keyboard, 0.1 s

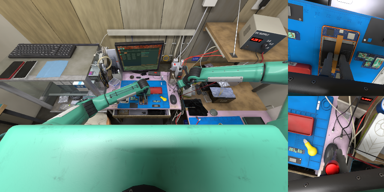R 275 627 435, -10 96 24, 92 0 38, 6. L -8 743 410, -1 100 10, -100 -1 -2, 16. Base. Head 0 60. Camera 765, 0 87 50, 100 0 0

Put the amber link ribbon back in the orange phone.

R> x6 L> d2 r5 s1 z8
